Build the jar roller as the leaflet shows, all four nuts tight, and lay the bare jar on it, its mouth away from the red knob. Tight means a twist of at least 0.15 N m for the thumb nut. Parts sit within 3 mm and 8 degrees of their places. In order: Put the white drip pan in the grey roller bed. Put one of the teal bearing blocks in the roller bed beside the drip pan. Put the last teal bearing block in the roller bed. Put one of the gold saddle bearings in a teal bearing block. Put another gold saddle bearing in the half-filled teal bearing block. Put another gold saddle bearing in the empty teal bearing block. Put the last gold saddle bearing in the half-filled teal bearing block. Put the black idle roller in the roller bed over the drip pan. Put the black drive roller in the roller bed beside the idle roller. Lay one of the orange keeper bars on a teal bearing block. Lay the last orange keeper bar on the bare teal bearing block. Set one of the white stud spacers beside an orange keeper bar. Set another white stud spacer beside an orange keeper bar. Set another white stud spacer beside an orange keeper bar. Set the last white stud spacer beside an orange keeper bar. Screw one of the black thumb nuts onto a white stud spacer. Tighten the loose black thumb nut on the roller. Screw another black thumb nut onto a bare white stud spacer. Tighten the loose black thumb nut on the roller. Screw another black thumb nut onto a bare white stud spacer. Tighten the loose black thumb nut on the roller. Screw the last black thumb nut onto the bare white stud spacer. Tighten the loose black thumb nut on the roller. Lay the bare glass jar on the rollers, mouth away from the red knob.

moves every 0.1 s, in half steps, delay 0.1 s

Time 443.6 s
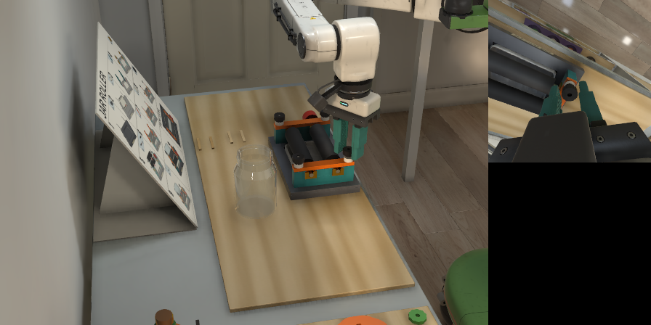C532 R549678536500600500581500441029e527617615

R500498500500386500500
R500498500500386500500
R500500502500386500500
R500500500500384500500e500506500
R500500500500384500500
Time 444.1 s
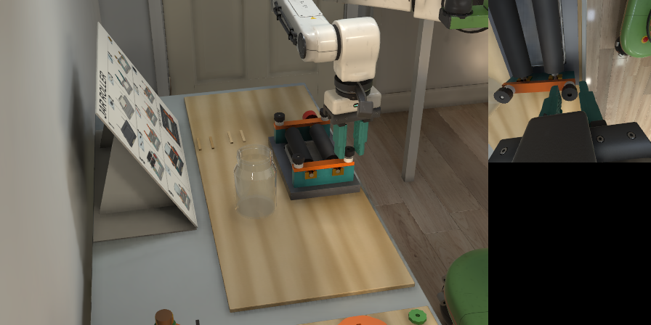C532 R549678536500600500592500539029e527616615

R500498500500386500500
R500498500500386500500
R500500500500386500500
R502500500500386500500
R502500500500384500500
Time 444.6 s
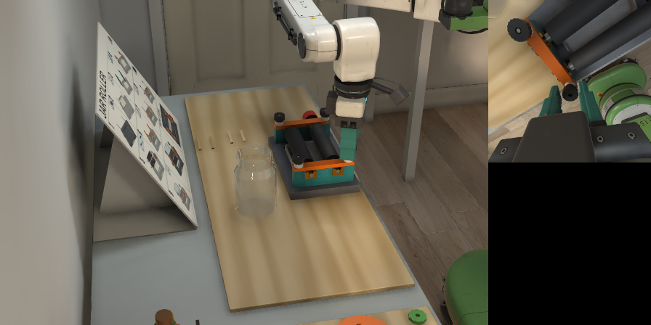C532 R549678536500600500514500599029e527616615

R500500500500384500500
R500500500500386500500
R500498500500386500500e500506500
R500498500500386500500
R500500500500386500500
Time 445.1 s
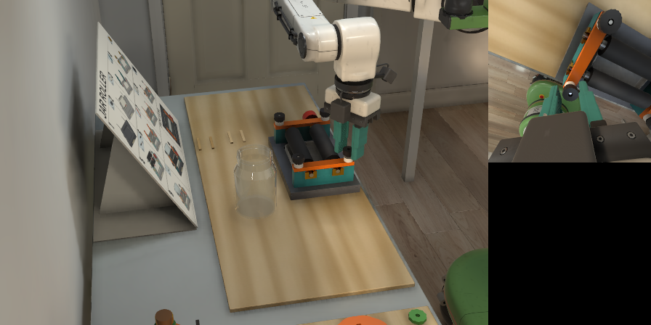C532 R549678536500600500422500562029e527616615

R500500500500392500500
R500500500500430500500
hold
hold
R500498500500500500484
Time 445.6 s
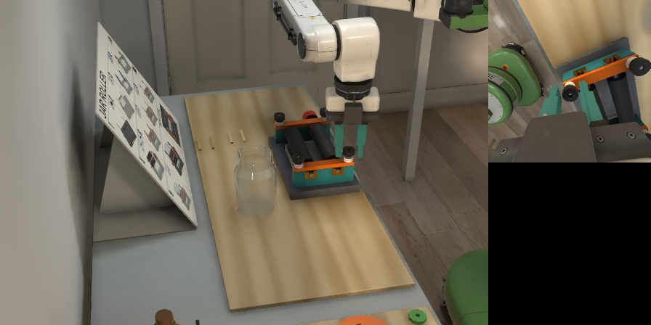C532 R549678536500600500400500506029e527616615

hold
hold
hold
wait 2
R502500500500508500500
R502500500502546500500
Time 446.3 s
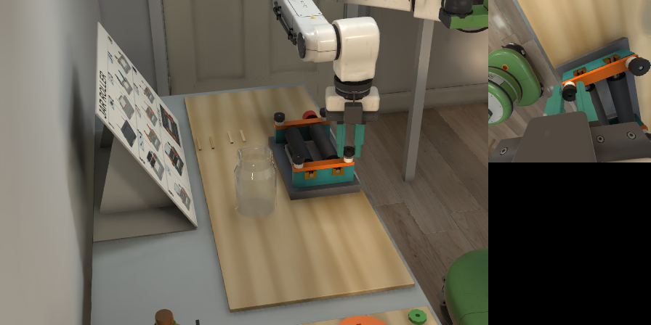C532 R549678536500600500400500506022e527616615

R502500500502588500500
R502500500500610500500e500504498
R502500500500614500500
R502500500500616500500
R502500500500616500500
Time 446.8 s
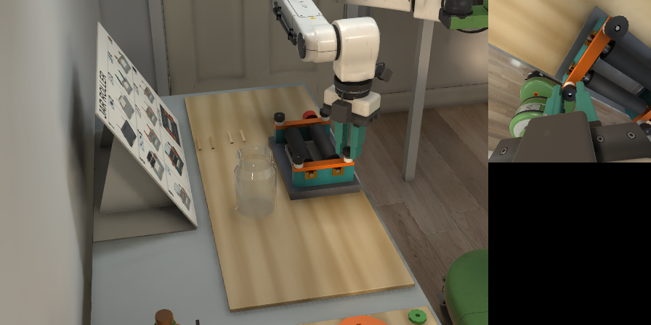C532 R549678536500600500429500570022e527616615

R502500500500616500500
R502500500500616500500e500510498
R502500500500616500500
R502500500500616500500
R502500500500616500500
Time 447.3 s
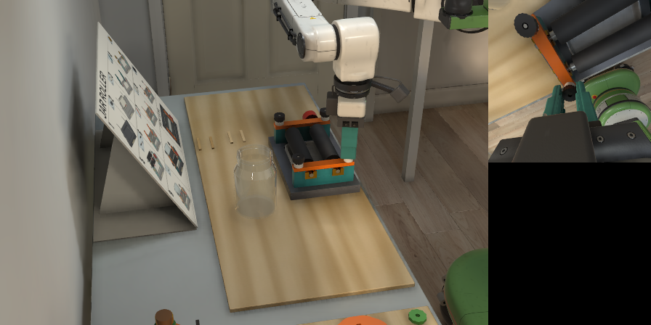C532 R548678536500600500524500597022e527617615

R502500498500614500500
R502500498500614500500
R502500498500614500500
R502500498500616500500
R502500498500616500500e498508500
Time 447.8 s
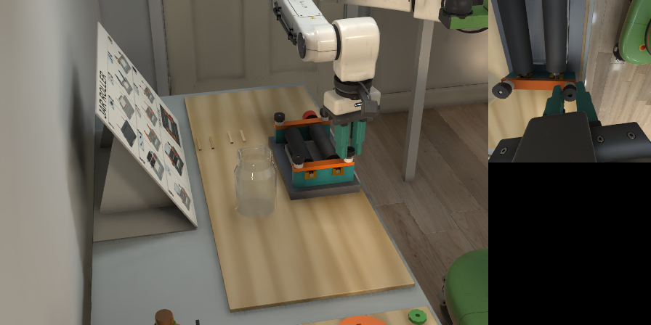C532 R549678536500600500596500528022e527617615

R500500498500614500500
R500500498500614500500
R500500498500614500500
R500500498500616500500
R500500498500616500500
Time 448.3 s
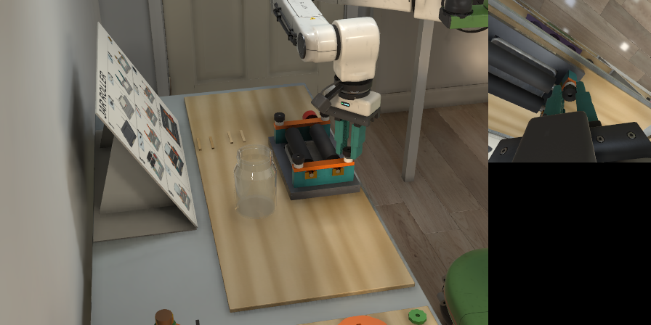C532 R549678536500600500574500432022e527617615

R500500498500614500500
R500500500500614500500e498504498
R500500500500616500500
R500500500502616500500
R500500500502614500500
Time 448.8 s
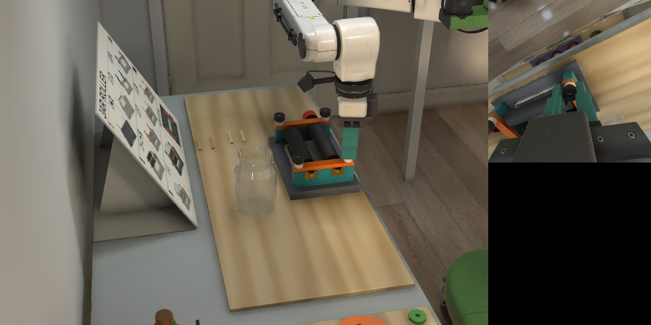C532 R549678536500600500479500402021e527618616

R500500500500614500500e498504498
R500500500500608500500
R500500500500570500500
hold
R500500500500504500500
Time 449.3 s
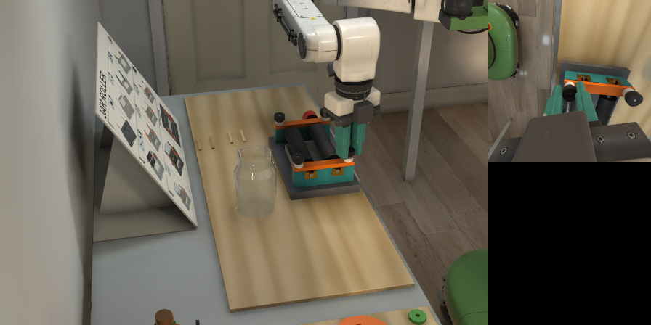C532 R549678536500600500410500457021e527618615

hold
hold
R500500500500500500510
R500500500500500500508
hold
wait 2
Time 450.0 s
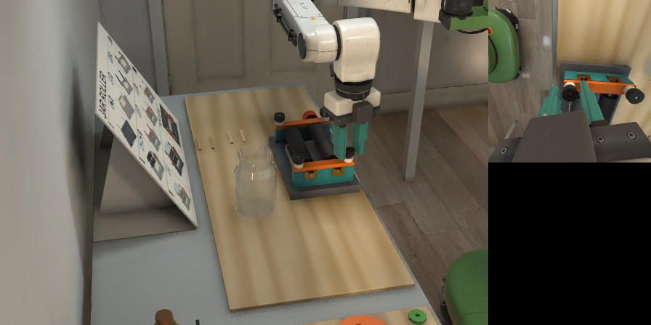C532 R549678536500600500409500458031e527618615

hold
R502498500500476500500
R502498500500432500500
R500500500500398500500
R500500500500386500500
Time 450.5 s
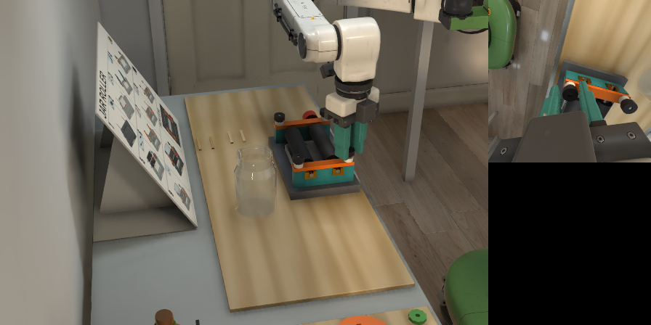C532 R549678536500600500426500432029e527618615

R500500500500386500500e498502500
R500498500500386500500
R500500500500384500500
R500500500500384500500
R500500500500386500500
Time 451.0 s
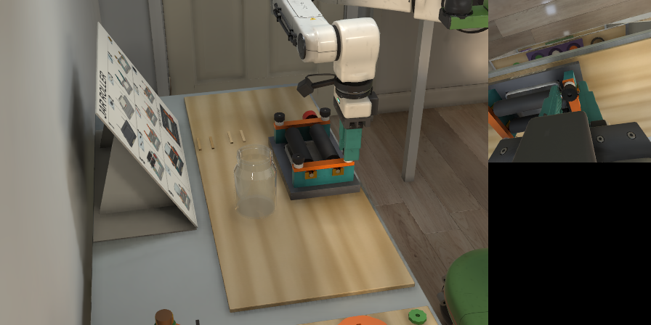C532 R549678536500600500521500402029e527617615

R500498500500386500500
R500498502500386500500e500506502
R500500502500386500500
R502500500498384500500
R502500498498384500500
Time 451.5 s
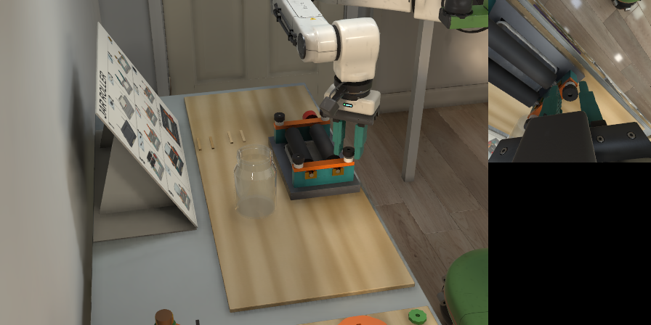C532 R549678536500600500595500468029e527618615

R500500500500386500500
R500500500500386500500
R500498500500386500500
R500498500500386500500
R500500500500384500500e500504502
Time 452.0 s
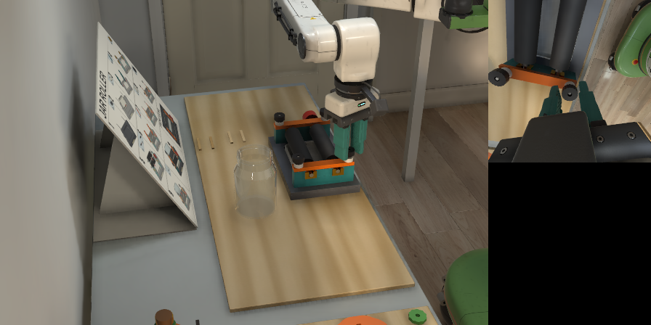C532 R549678536500600500576500565029e527617615

R500500500500384500500
R500500502500386500500
R500498500500386500500
R502500500500386500500
R502500500500384500500
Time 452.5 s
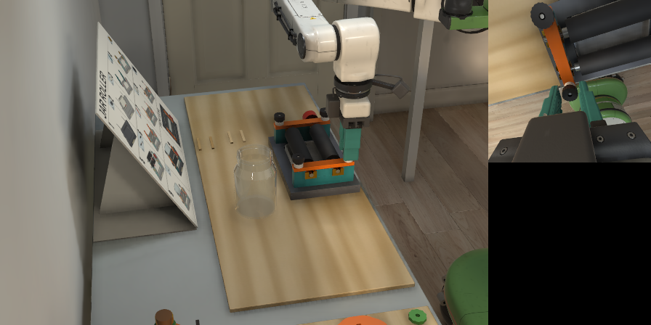C532 R549678536500600500483500599029e527616615

R500500500500384500500
R500498500500386500500
R500498500500386500500e500502500
R500500500500386500500
R500500500500410500500
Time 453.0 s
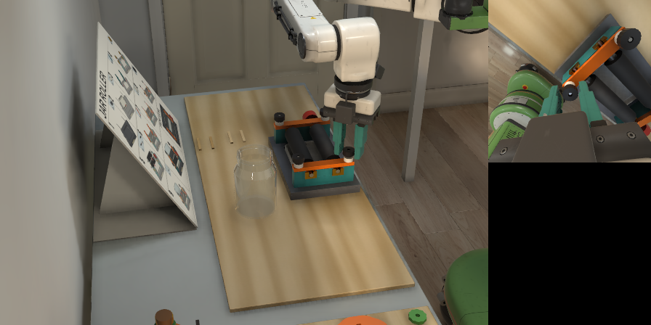C532 R549678536500600500407500536029e527616615

R500500500500454500500
hold
hold
R500498500500500500484
hold
hold
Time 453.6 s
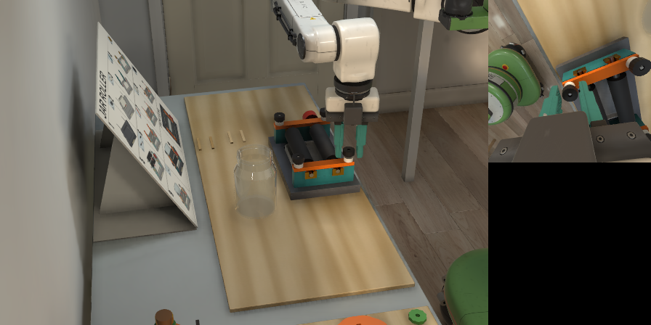C532 R549678536500600500400500506029e527616615

hold
hold
hold
R502500500500526500500
R502500500500570500500
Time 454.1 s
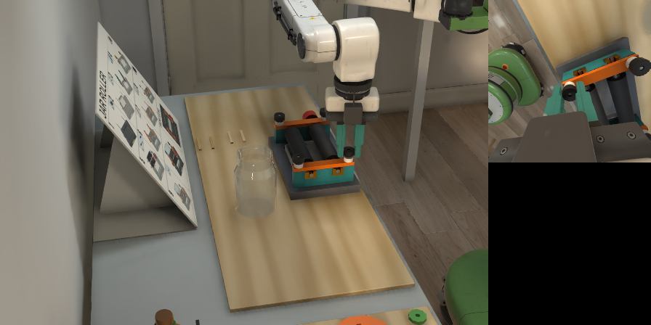C532 R549678536500600500400500506022e527616615

R502500500500600500500e500504498
R502500500500612500500
R502500500502614500500
R502500500502614500500
R502500500500616500500e500506500
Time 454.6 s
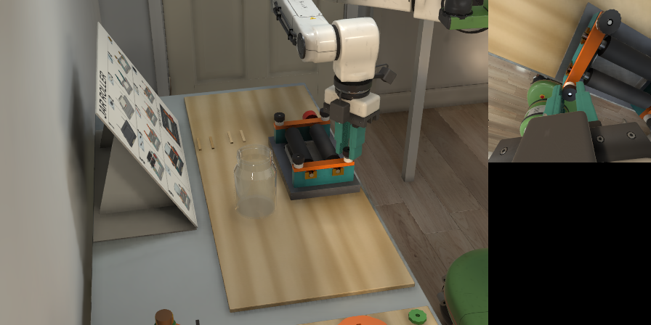C532 R549678536500600500437500578022e527616615

R502500500500616500500
R502500500500614500500
R502500500500614500500
R502500500500614500500
R502500500500614500500
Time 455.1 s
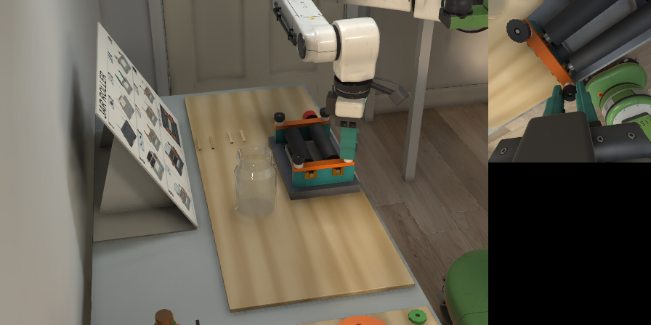C532 R549678536500600500534500594022e527617615

R502500500500616500500
R502500500500616500500e498510500
R502500498500614500500
R502500498500614500500
R502500498500614500500
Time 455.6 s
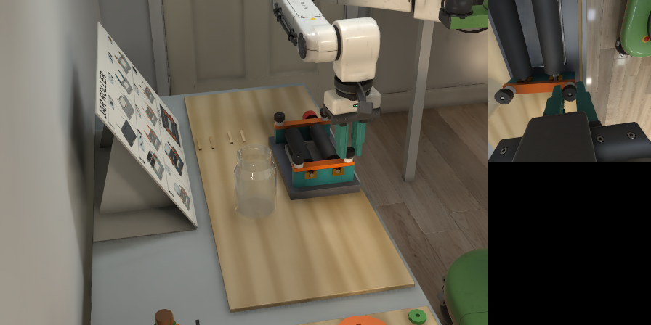C532 R549678536500600500598500518021e527618615

R500500500500614500500
R500500500500616500500
R500500500500616500500
R500500498500614500500
R500500500500614500500
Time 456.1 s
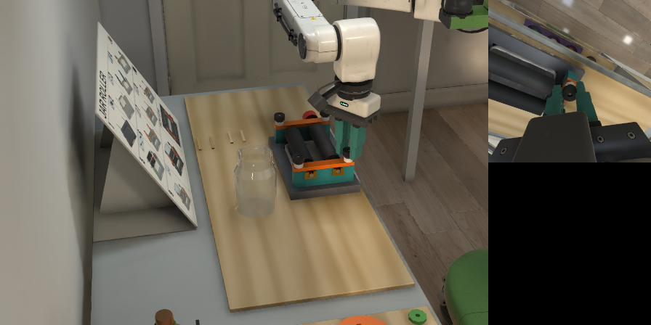C532 R549678536500600500566500425021e527617615

R500500500500616500500e500506502
R500500500500616500500
R500500500500614500500
R500500500500614500500
R500500500500616500500e500506500
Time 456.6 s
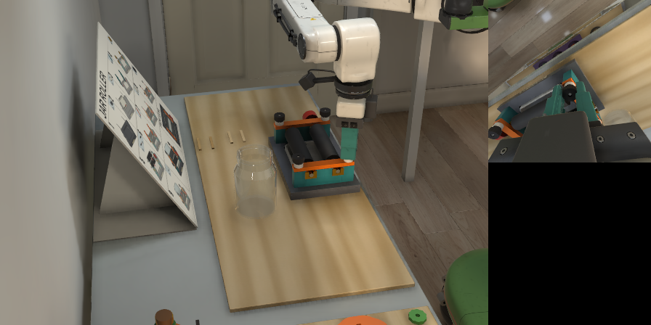C532 R549678536500600500469500405021e527618615

R500500500500616500500
R500500500500590500500
R500500500500546500500
hold
hold
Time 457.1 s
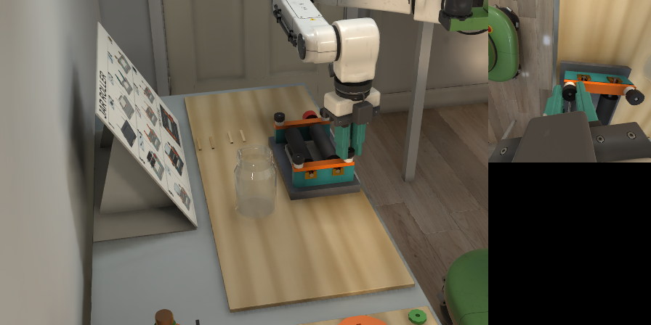C532 R549679536500600500409500458022e527619615

hold
R500500500500500500510
R500500500500500500507
hold
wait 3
R502500500500474500500
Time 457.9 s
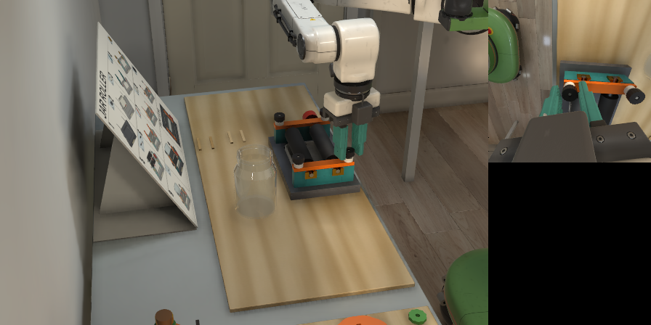C532 R549679536500600500409500459029e527619615

R502500500500430500500
R500498500500398500500
R500498500500388500500
R500498500500386500500
R500500500500386500500
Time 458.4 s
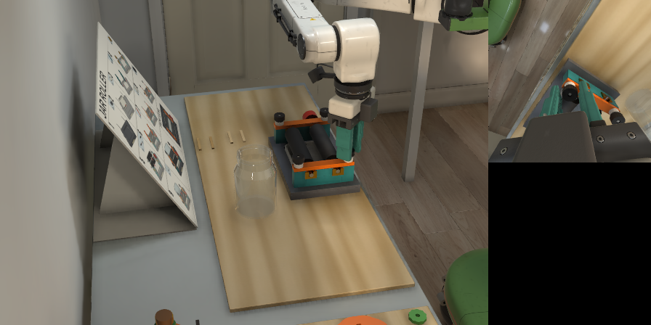C532 R549679536500600500451500413029e527618615

R500500500498386500500
R500500500498384500500
R500498500500384500500
R500498500500386500500e498504500
R502500500500386500500
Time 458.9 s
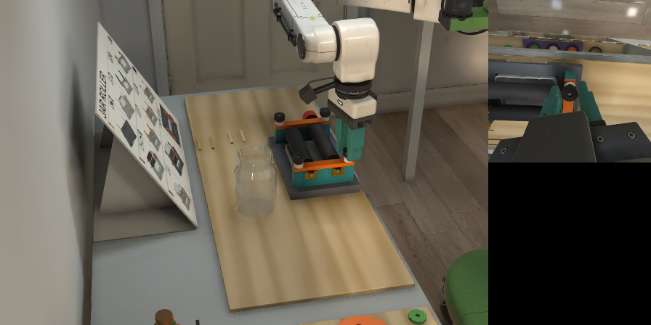C532 R549679536500600500550500413029e527617615

R502500500500386500500
R500500500500384500500
R500500500498384500500
R500500500498386500500
R500500500500386500500
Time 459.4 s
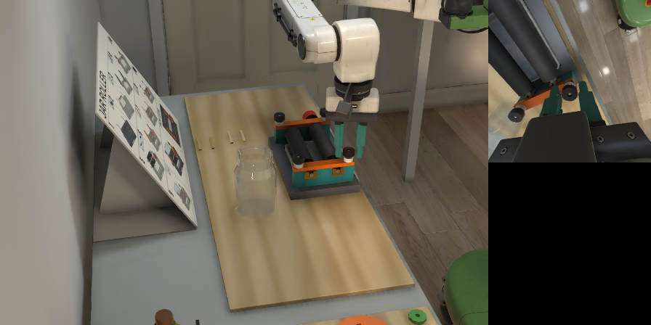C532 R549679536500600500600500499029e527617615

R500498500500386500500
R500498500500386500500e498506500
R500500502500384500500
R500500500500384500500
R500500500500386500500
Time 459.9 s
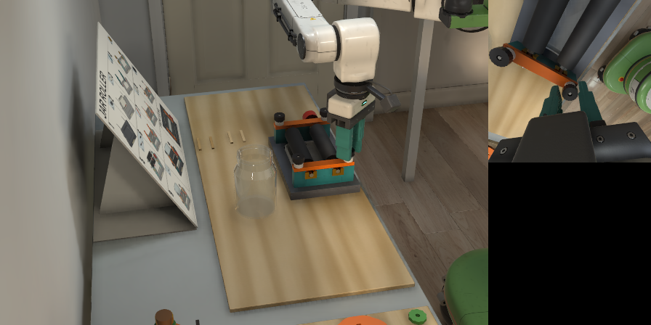C532 R549679536500600500552500585029e527617615

R500500500500386500500
R500500500500386500500
R502498500500384500500
R502498500500384500500e500504502
R500500500500386500500
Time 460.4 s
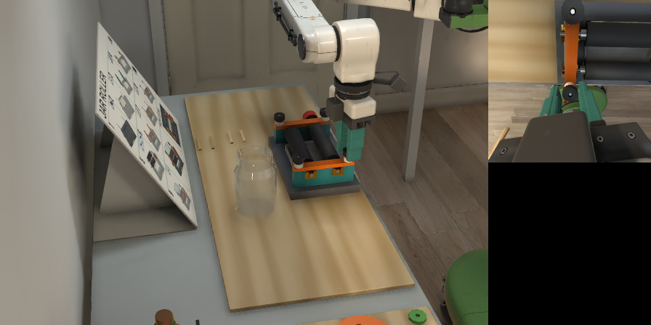C532 R549679536500600500454500589029e527616615

R500500500500386500500
R500498500500386500500
R500500500500410500500
R500500500500454500500
hold
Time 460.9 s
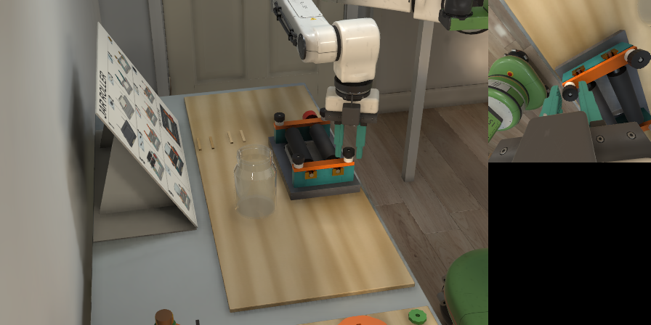C532 R549679536500600500401500512029e527616615

hold
R500498500500500500485
hold
hold
hold
hold
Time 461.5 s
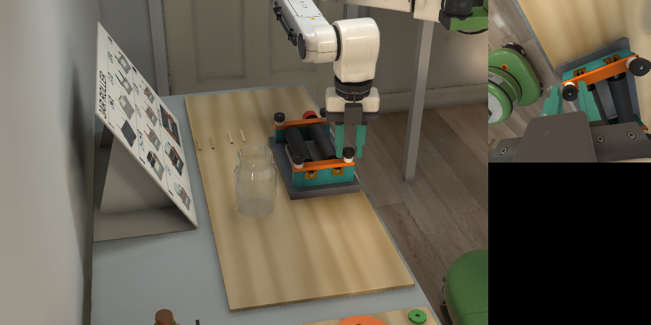C532 R549678536500600500400500505022e527616615

hold
R502500500500524500500
R502500500500568500492
R502500500500602500500
R502500500500614500500e498508500
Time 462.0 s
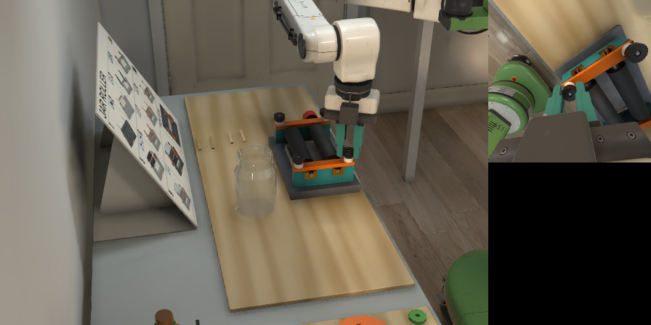C532 R549678536500600500407500536021e527616615

R502500500500616500500
R502500500500614500500
R502500500500614500500
R502500500500616500500
R502500500500616500500
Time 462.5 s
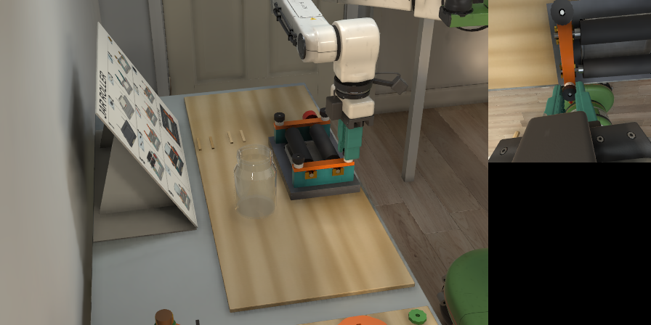C532 R549679536500600500483500599021e527617615

R502500500500614500500
R502500500500614500500
R502500500500616500500
R502500500500616500500
R502500498500614500500
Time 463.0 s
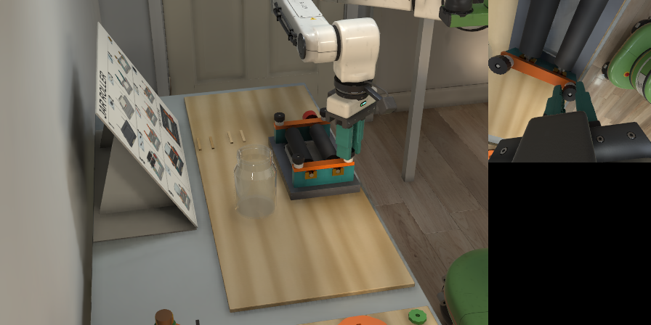C532 R549679536500600500576500564021e527617615

R502500498500614500500
R502500498500614500500
R500500500500614500500
R500500500500616500500
R500500500500616500500e500510502
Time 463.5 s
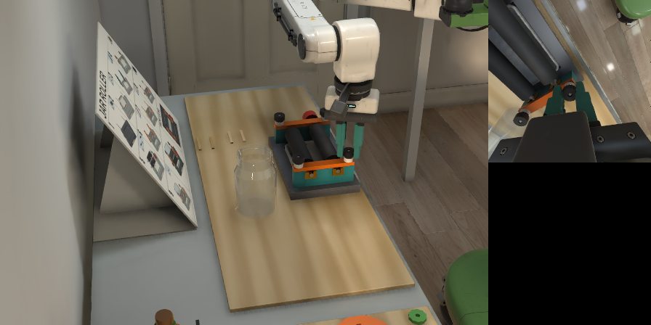C532 R549679536500600500595500468020e527617615

R500500498500614500500
R500500498500614500500
R500500498500616500500
R500500500500616500500
R500500500500614502500e500504502
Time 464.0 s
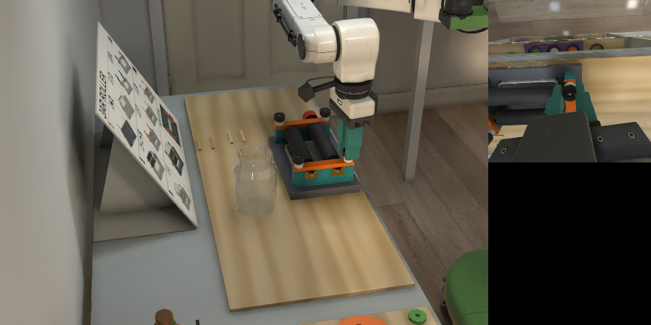C532 R549679536500600500520500402020e527618615

R500500500500614502500
R500500500500616500500
R500500500500616500500
R500500500500614500500e500508498
R500500500500590500500
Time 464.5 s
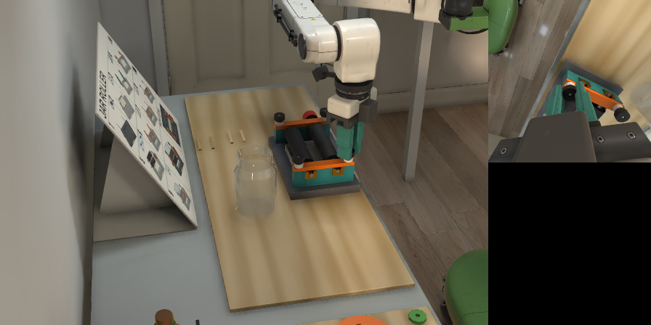C532 R549679536500600500426500433020e527618615

R500500500500546500500
hold
hold
R500500500500500500510
R500500500500500500509
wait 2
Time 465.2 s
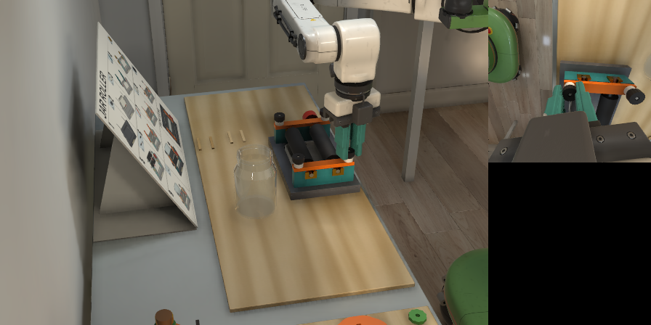C532 R549679536500600500409500458020e527619615

hold
hold
R502500500500492500500
R502500500500456500500
R500500500500418500500
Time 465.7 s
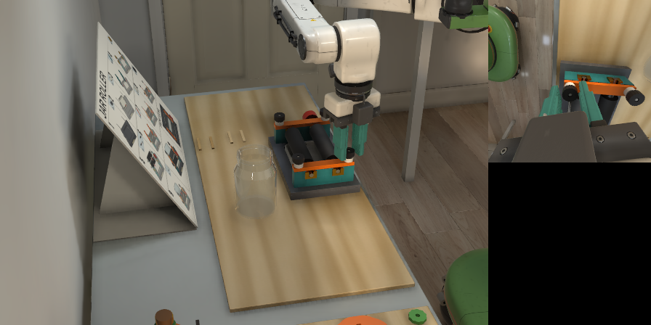C532 R549679536500600500412500453029e527619615

R500498500500396500500
R500498500500390500500
R500500500500390500500
R500500500500390500500e500502500
R500500500500390500500
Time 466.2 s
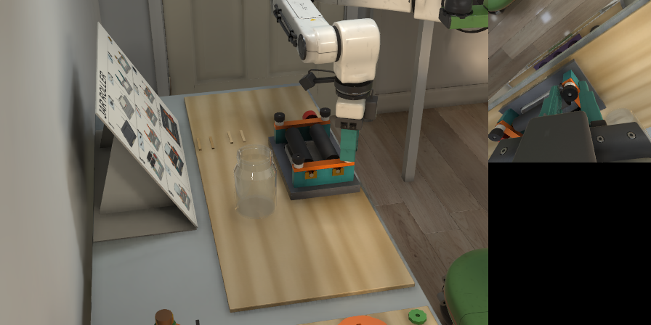C532 R549679536500600500485500401029e527618615

R500500500500392500500
R500498500500392500500
R500498500500390500500
R502500500500390500500
R502500500500390500500
